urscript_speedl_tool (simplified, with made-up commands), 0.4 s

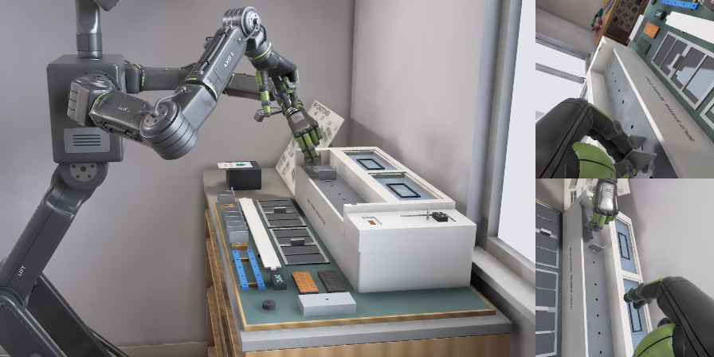R 28 243 1518, 24 97 -9, 46 -3 89, 96, tips 15 -12 123, 23 106 124, 6 106 125, -10 40 66, -22 39 59. L 131 449 1902, 43 89 -11, -5 15 99, 0, tips 13 -42 124, 24 -52 125, 6 -55 125, -10 -42 56, -22 -42 51. Base. Camera 639, 0 26 97, 100 -1 0

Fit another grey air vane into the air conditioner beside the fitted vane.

right: speedl(in_tool([-0.001, -0.001, 0.001, 0.00, 0.00, 0.00]), a=5)
right: rq_move(0)
right: set_thumb([0.000, 0.000, 0.000])
right: set_index([0.000, 0.000, 0.000])
right: set_middle([0.000, 0.000, 0.000])
right: set_ring([0.000, 0.000, 0.000])
right: set_little([0.000, 0.000, 0.000])
left: speedl(in_tool([-0.054, -0.007, 0.054, 0.03, 0.00, 0.01]), a=5)
left: rq_move(255)
left: set_thumb([0.000, 0.000, 0.000])
left: set_index([0.000, 0.000, 0.000])
left: set_middle([0.000, 0.000, 0.000])
left: set_ring([0.000, 0.000, 0.000])
left: set_little([0.000, 0.000, 0.000])
set_base([0.000, 0.000, 0.000])
